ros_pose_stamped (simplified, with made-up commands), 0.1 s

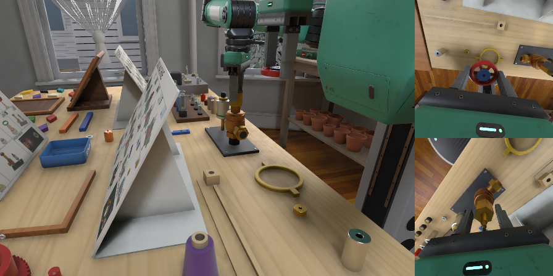R 381 -128 162, 0 0 -100, 54 84 0, 49. L 382 117 271, -1 0 -100, 0 -100 0, 59. Base. Camera 607 578 344, -18 -90 -40, -98 20 0
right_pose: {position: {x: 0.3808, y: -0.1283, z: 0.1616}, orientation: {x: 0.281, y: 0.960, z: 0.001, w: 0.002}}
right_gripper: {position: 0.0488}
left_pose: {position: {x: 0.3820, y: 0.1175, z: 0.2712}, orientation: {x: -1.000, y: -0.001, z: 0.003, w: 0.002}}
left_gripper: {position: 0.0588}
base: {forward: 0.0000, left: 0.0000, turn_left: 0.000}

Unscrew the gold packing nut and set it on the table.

right_pose: {position: {x: 0.3806, y: -0.1283, z: 0.1618}, orientation: {x: 0.451, y: 0.893, z: 0.000, w: -0.002}}
left_pose: {position: {x: 0.3819, y: 0.1177, z: 0.2717}, orientation: {x: -1.000, y: -0.001, z: 0.003, w: 0.001}}
left_gripper: {position: 0.0489}
base: {forward: 0.0000, left: 0.0001, turn_left: 0.000}
